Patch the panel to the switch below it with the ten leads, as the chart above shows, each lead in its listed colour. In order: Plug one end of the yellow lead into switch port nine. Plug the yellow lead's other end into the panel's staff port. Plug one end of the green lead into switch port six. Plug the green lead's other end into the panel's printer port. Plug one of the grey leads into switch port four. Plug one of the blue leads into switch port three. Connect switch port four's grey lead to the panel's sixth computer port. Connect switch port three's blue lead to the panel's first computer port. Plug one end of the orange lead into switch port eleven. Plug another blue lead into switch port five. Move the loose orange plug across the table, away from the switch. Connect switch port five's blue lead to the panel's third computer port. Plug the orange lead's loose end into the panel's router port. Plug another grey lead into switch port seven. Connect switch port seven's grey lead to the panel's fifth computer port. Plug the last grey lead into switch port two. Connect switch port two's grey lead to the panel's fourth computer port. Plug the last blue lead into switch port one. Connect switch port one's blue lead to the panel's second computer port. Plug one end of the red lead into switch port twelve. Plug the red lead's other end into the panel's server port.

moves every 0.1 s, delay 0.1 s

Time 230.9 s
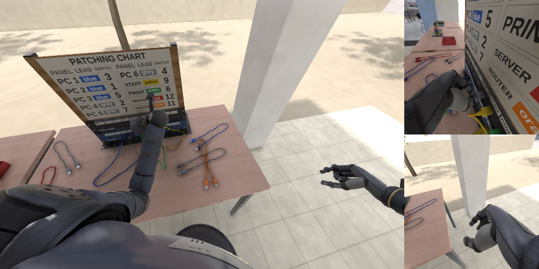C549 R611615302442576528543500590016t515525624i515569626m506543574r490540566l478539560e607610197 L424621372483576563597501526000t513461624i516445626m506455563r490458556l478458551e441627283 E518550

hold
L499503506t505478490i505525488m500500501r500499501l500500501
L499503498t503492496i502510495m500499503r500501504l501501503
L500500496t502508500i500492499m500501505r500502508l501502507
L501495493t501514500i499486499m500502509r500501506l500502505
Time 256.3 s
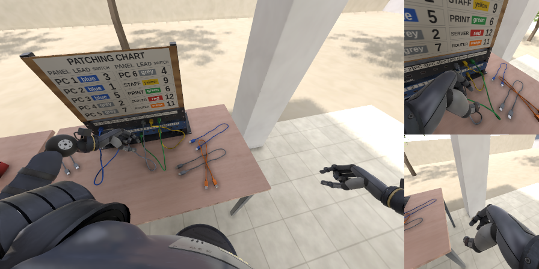C549 R611615301442577528543500590016t515525624i515569626m506543574r490540566l478539560e608610195 L428618336568574496494500400018t515476624i515430625m506457574r490460566l479461559e381593235 E518550

L521503498499519499500
L522504498499519499500
L522504498500518500500
L522504498500518500500
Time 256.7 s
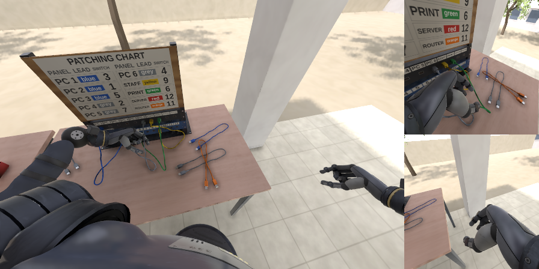C549 R611615301442577528543500590016t515525624i515569626m506543574r490540566l478539560e608610195 L438620334564573476466500406018t515476624i515430625m506457574r490460566l479461559e378592247 E518550

L522504497500519500500
L522504497500519500500
L522504498500519499500
L523504498500519499500
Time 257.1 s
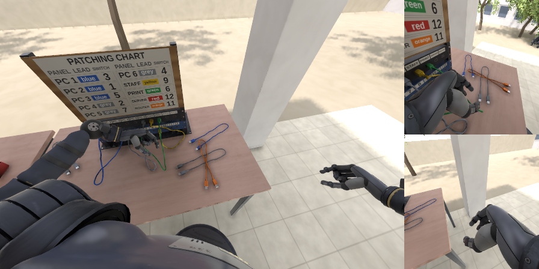C549 R611615301442577528543500590016t515525624i515569626m506543574r490540566l478539560e608610195 L447622333555573459440499420018t515476624i515430625m506457574r490460566l479461559e377590260 E518550

L523504497500518500500
L523504497500518500500
L523504497499518500500
L523504497499519500500
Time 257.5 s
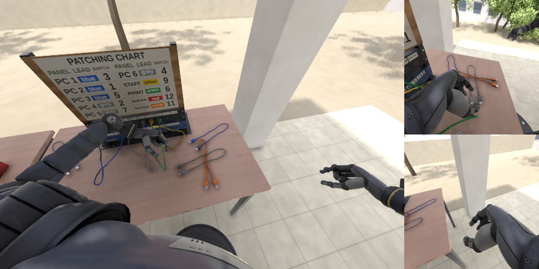C549 R611615301442577528543500590016t515525624i515569626m506543574r490540566l478539560e608610195 L456624331541572445420500440018t515476624i515430625m506457574r490460566l479461559e381591274 E518550

L527506496500517500500
L533508494500512500500
L540511492500507499500
L546514489
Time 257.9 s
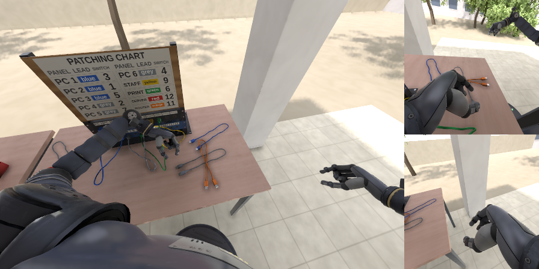C549 R611615301442577528543500590016t515525624i515569626m506543574r490540566l478539560e608610195 L468626329526572436408499461018t515476624i515430625m506457574r490460566l479461559e390598286 E518550

L549517488
L549519489
L549522489
L547525488
